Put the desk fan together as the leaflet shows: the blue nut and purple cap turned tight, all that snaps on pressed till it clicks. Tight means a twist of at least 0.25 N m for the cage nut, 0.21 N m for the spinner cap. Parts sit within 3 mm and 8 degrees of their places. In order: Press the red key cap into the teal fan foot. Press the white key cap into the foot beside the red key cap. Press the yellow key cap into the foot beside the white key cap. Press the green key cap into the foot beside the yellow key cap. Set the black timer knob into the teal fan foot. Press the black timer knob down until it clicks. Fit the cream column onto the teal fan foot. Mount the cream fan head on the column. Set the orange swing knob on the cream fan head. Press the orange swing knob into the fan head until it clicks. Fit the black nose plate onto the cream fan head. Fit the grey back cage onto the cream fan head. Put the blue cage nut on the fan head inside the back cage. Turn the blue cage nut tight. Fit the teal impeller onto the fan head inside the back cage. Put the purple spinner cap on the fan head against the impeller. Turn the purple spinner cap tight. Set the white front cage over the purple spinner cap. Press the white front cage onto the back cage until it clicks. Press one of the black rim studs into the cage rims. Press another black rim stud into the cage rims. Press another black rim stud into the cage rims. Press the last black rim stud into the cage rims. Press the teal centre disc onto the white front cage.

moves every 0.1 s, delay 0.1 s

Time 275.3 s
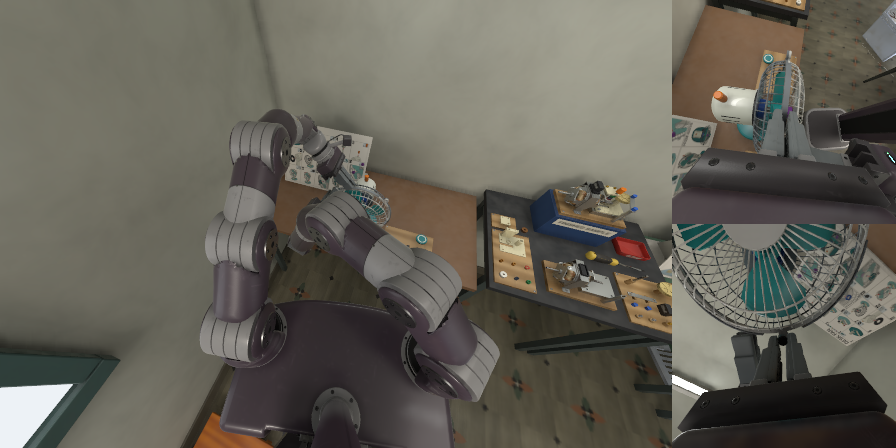C557 R500648379539514591431570519012e501581301 L513641379560577479467500405008e468565330

hold
hold
hold
R501499502
R502499505
R502499506 L498499498
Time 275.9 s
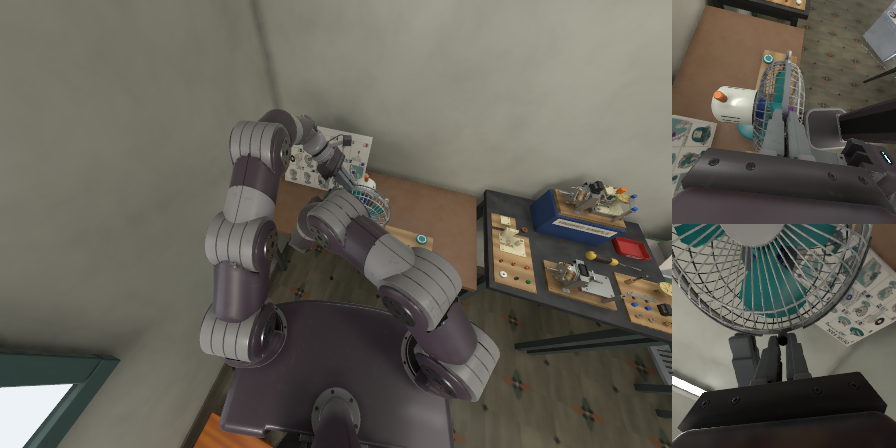C557 R500648381539514591431570519012e501581302 L513641379560577479468500405008e468565330

R503500507 L498500496500499500500
R503500508
R504501508 L498501494498499501500
hold
hold
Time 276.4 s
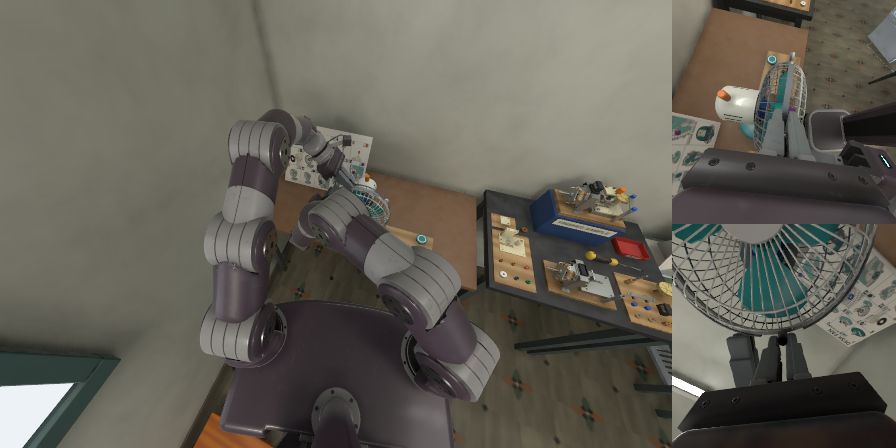C557 R500647383540513591432570520012e502582304 L514641380561577482470502405008e468564330

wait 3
R502501502 L497500495497502501500
R501500497 L497499496497503501500
R500500494 L497499496498503502500
R499500492
hold
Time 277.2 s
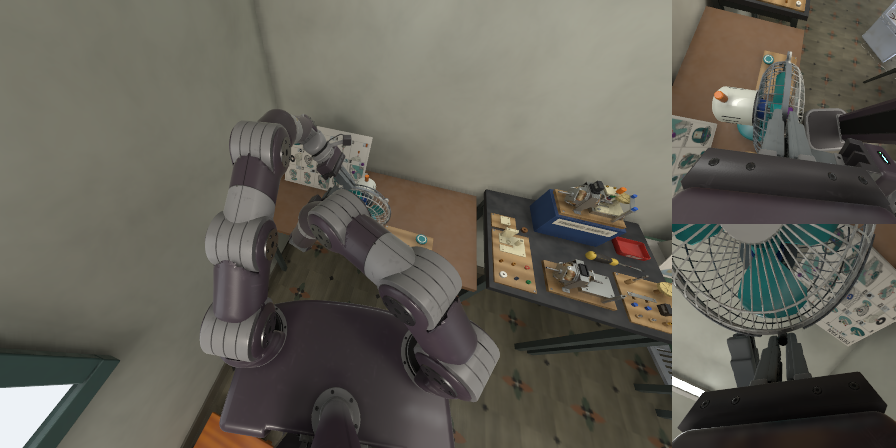C557 R500648381539513591431570519012e502581303 L513641379560577479467499405008e468565330

R499499495
hold
L498498500
hold
hold
R499499495
hold
hold
L498498500501500500500
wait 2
R498498495500500500512
hold
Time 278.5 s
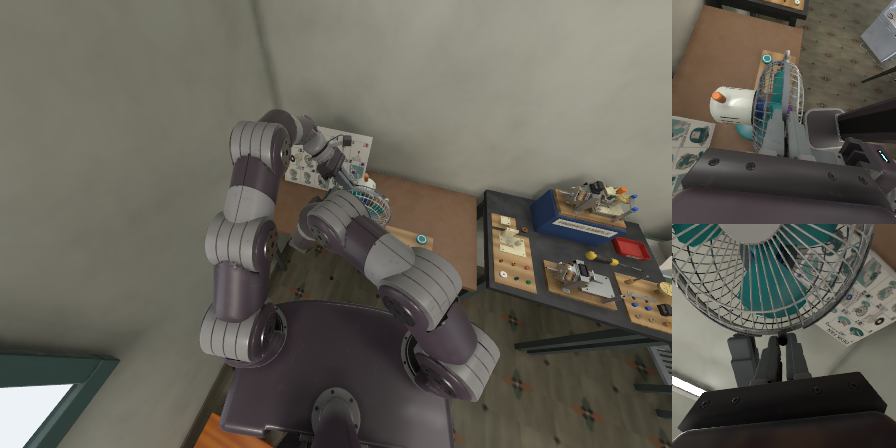C557 R500648381539513591431570519012e501581302 L513641378560577478467499406008e468565330

hold
R500499498500501500500
R500499497
R497499486499500501500
R496499472498499504500
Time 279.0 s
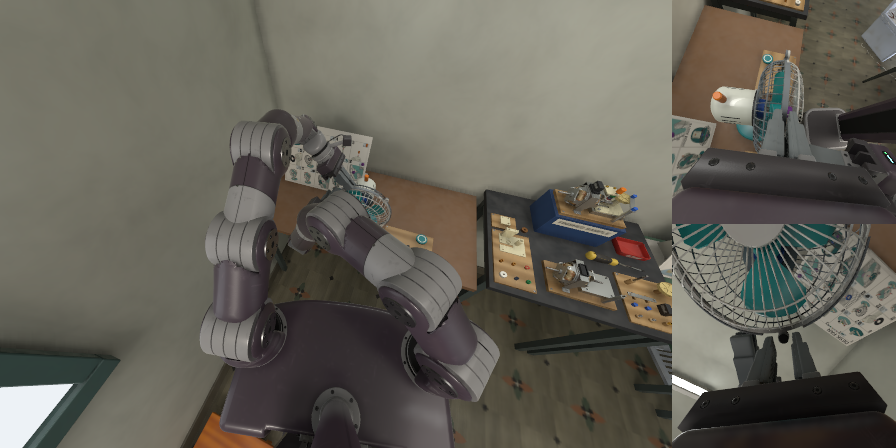C557 R500648379539514591432570519024e501581302 L513641379560577479467499406008e468565330

R506504458496498511500
R520511452492499517500
R535520456488503520500
R546528466485509520500
R554532477483514518500
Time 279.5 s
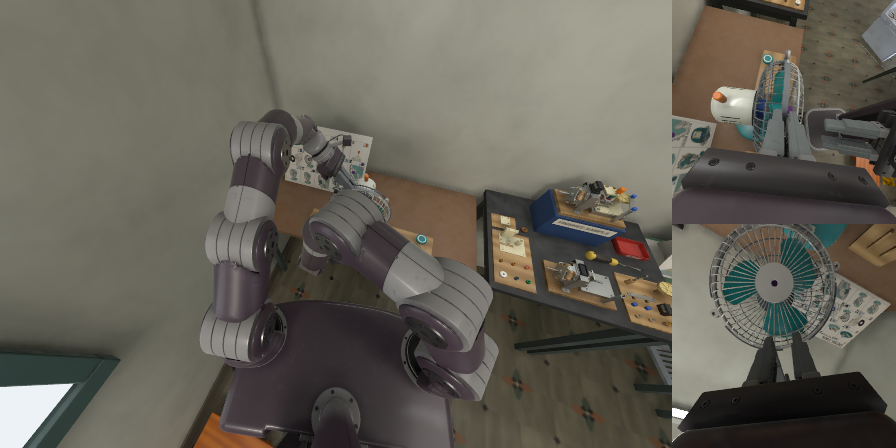C557 R509654359534535587416553512024e504570293 L513641379560577479467499406008e468565331

R558532485482517516500
R560530487483519514500
R560527487483519514500
R559524487484519514500
R558523487486520515500
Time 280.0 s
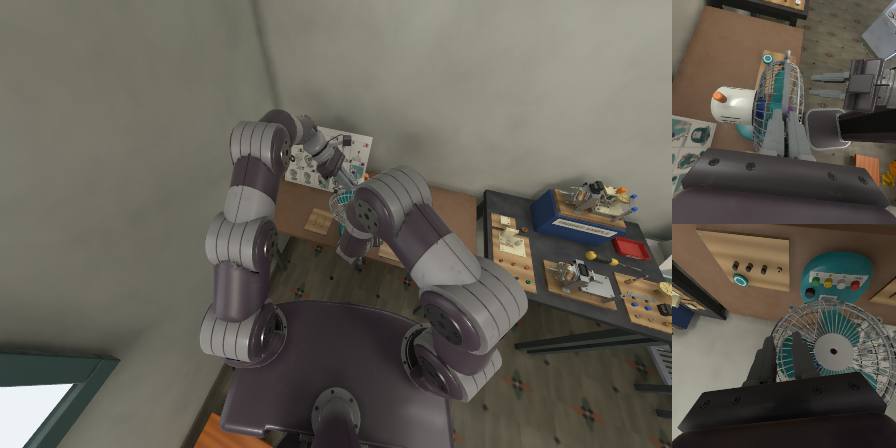C557 R539669351542568560409534526024e520564299 L513641379560577479467499406008e468565331

R555525490488520516500
R551529494490519517500
R543537503492517517500
R534544512494515517500
R521548522497511515500
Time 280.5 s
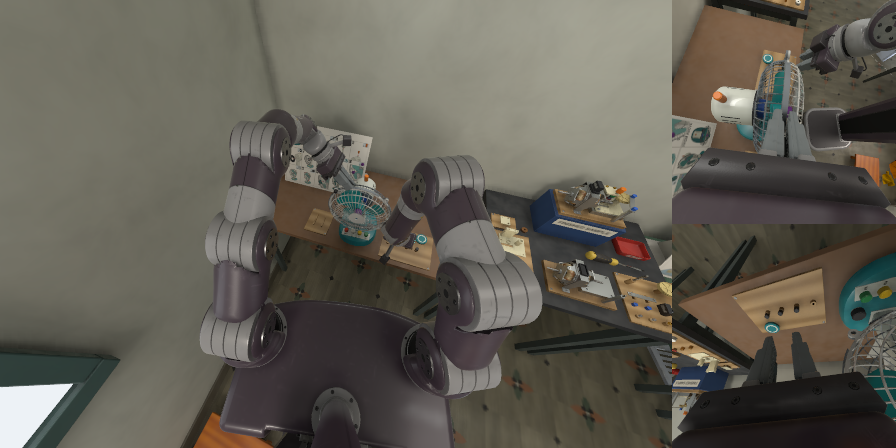C557 R564686349533589531415514551024e543567310 L513641379560577479467499406008e467565331

R509549529499507512500
R500544529501503508500
R496536526501500505500
R497525518501499503500
R498516510
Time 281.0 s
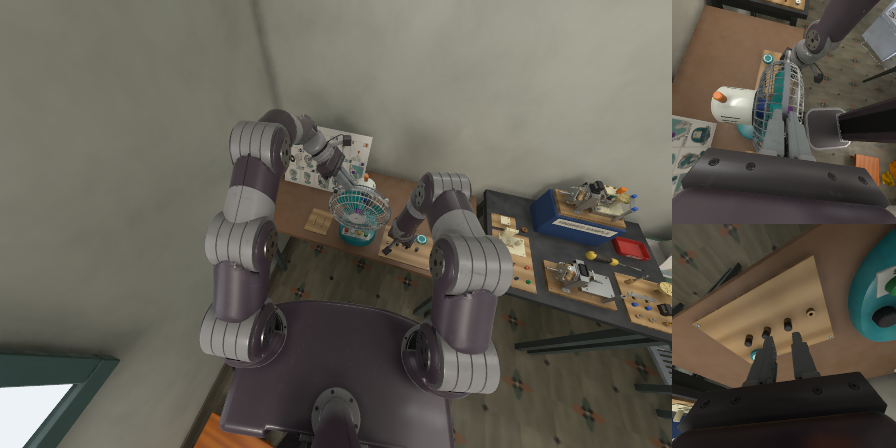C557 R568709363520594527419501558024e554588323 L513641379560577479467499406008e467565330

R498507505
R498502501501500500500
hold
hold
hold
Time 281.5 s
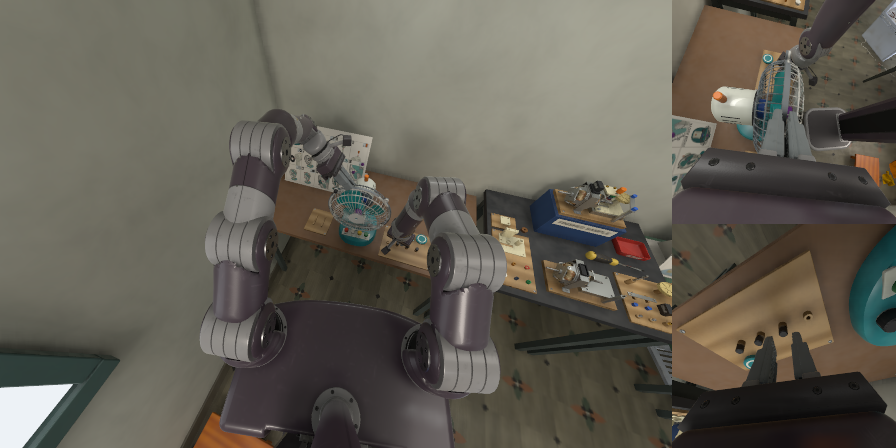C557 R568712364519594527419500558024e555593325 L513641379560577479467499406008e467565330

R500505501
R501511502501499500500
R501512502
R501509501
hold
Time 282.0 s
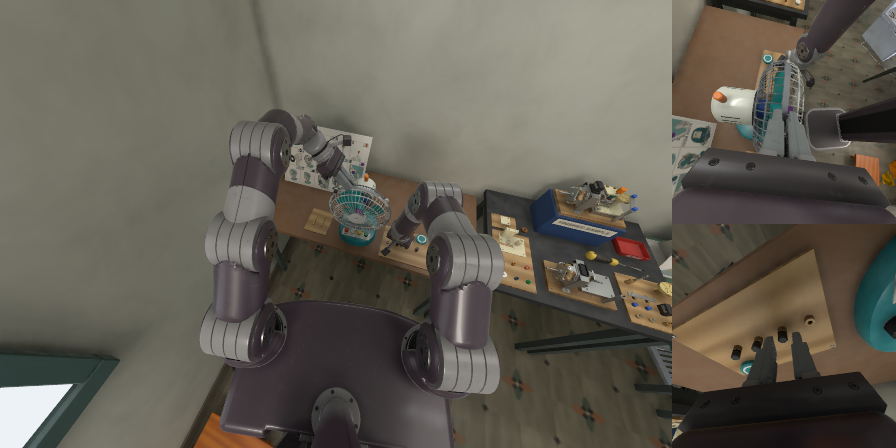C557 R569717366519594528418499558024e555597325 L513641379560577479467499406008e467565330

hold
hold
R499499499500500500476
hold
hold
hold
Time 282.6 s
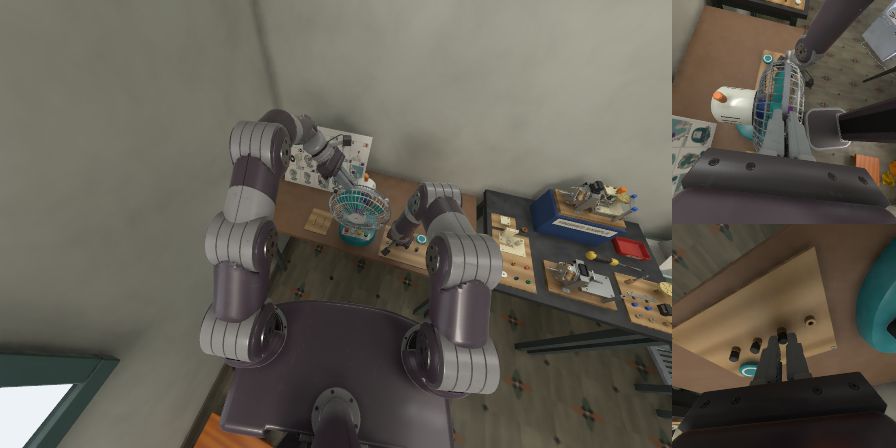C557 R569717366519594528418499558012e555598326 L513641379560577479467499406008e467565330

R500492498
R500480498
R505469494499496496500
R512464485498489490500
R514465479497483485500
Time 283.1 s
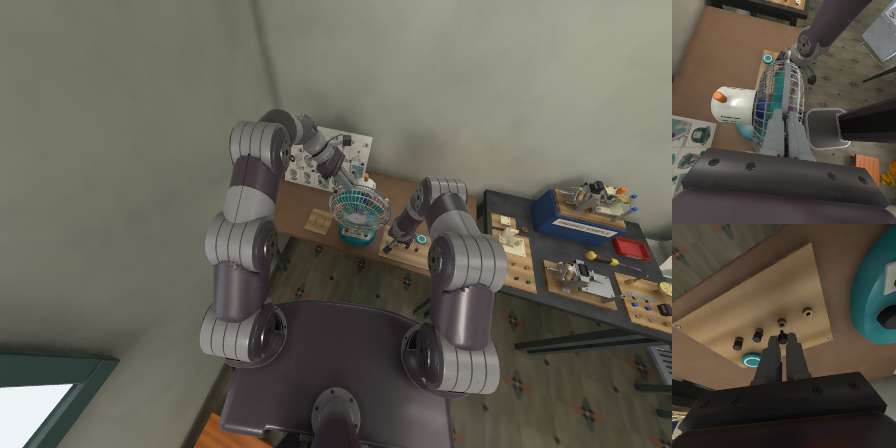C557 R570710365520594528417501556012e556591325 L513641379560577479467499406008e467565330

R510469479497480483500
R503475482497478482500
R496481485497478483500
R490486488497478483500
R485490491498477484500e480499493 Le500501502
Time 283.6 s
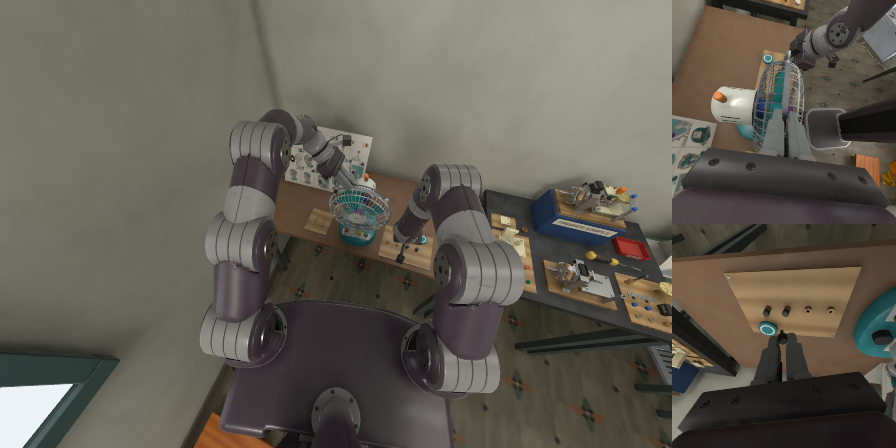C557 R573696356534588534407528523012e552578319 L513641379560577479467499406008e467565330

R481493494498477485500
R477496495499477485500
R474499496499477485500
R471500498499476486500
R469501499499476486500
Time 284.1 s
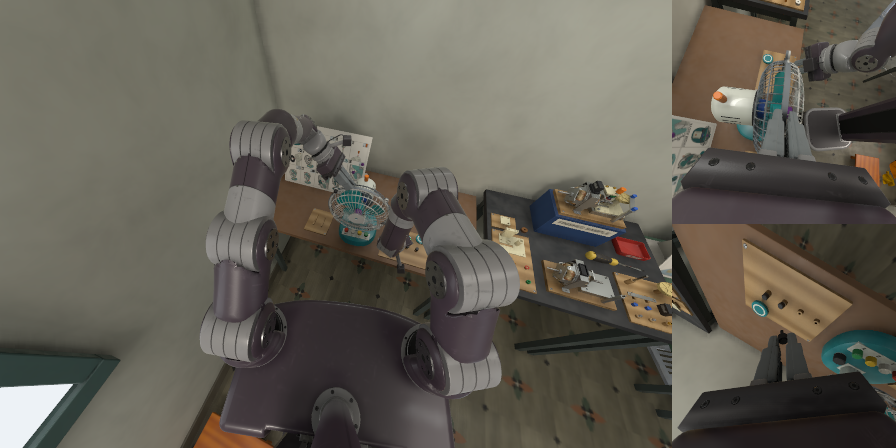C557 R563693354541578547417553484012e540580317 L513641379560577479467499406008e467565331

R467502500500477486500
R465503500501477486500
R463503501502477486500
R462503501502477486500
R460502501502477485500
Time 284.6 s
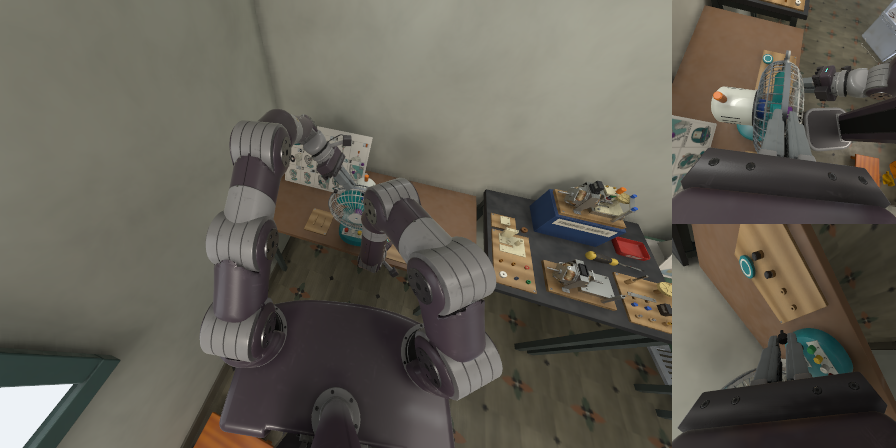C557 R546695354536568564447571454012e525586315 L513641379560577479467499406008e468565331

R459502501502477485500
R460501502503478484500
R460500502504478484500
R459500502504479483500
R459500504504479483500
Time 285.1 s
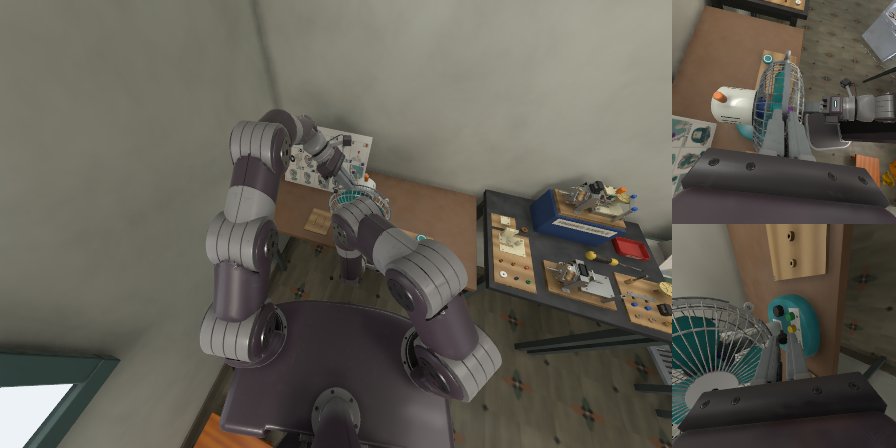C557 R525696356525556579490583444012e510595310 L513641379560577479467499406008e468565331

R460499506505480482500
R463497509507481481500
R465496511508482481500
R470496515509484481500
R476495519509486480500
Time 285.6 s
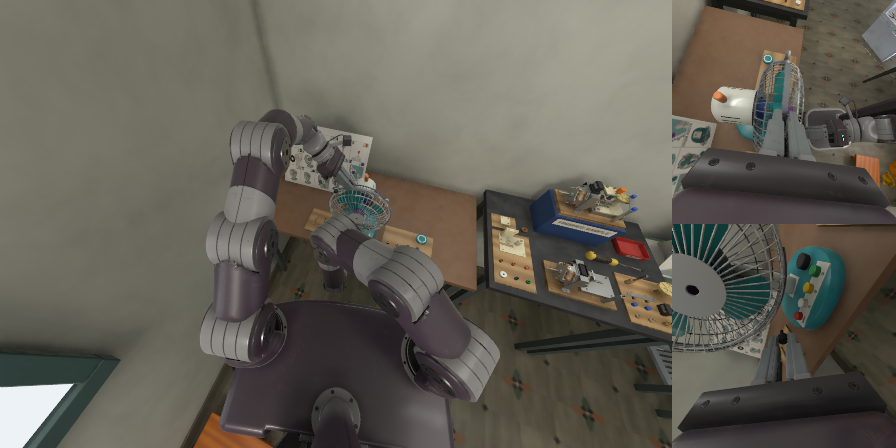C557 R505695360511542590537583457012e500603305 L513641379560577479467499406008e468565331

R483495521509489482500
R490495522509492485500
R497496521507494489500
R502497517504497494500
R503498512
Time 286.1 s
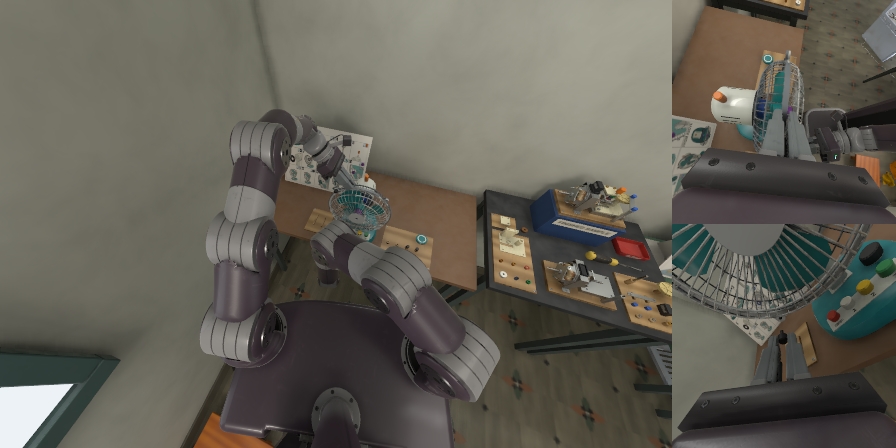C557 R497694371504525597566572478012e500611308 L513641379560577479467499406008e468565331

hold
hold
hold
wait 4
R502500503
R504502507500501500500
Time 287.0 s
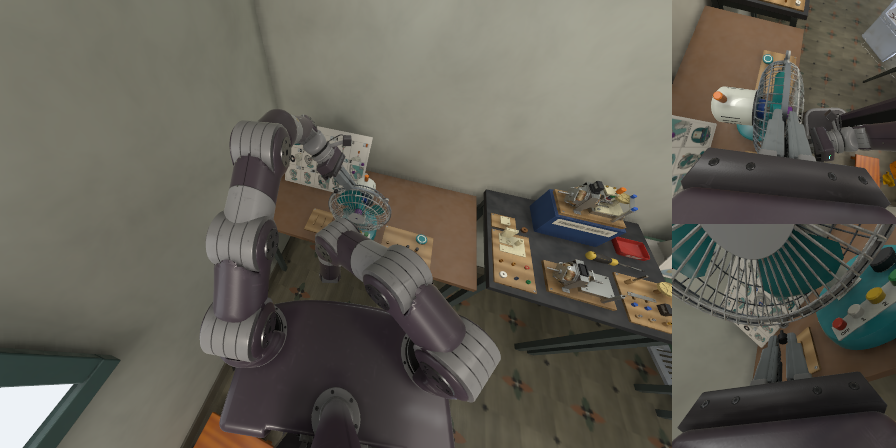C557 R498693374503524597567571480012e502612309 L513641379560577479467499406008e468565331

R504501509
R503500508
R502499506
R502499504
R501499502
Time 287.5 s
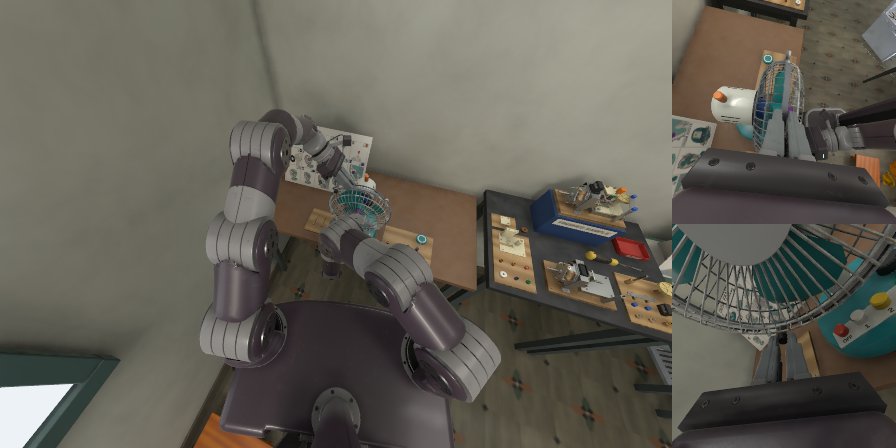C557 R500694378504524597567571479012e504613312 L513641379560577479467499406008e468565331

hold
hold
R501499504
R502500508 L498499498
R502500509 L498500498500499501500
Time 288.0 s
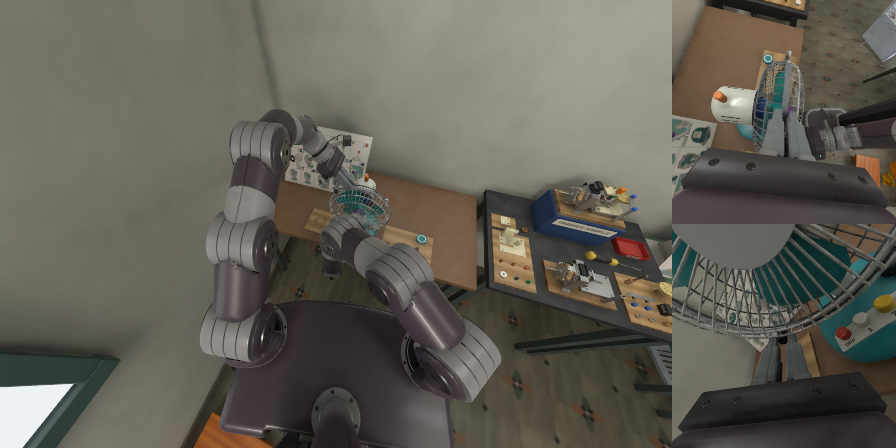C557 R500694380504524597567571479012e505613313 L513641379560577479467500406008e468565331

R503501509 L498500497
R503501509 L498500497499499501500
hold
hold
R503501509
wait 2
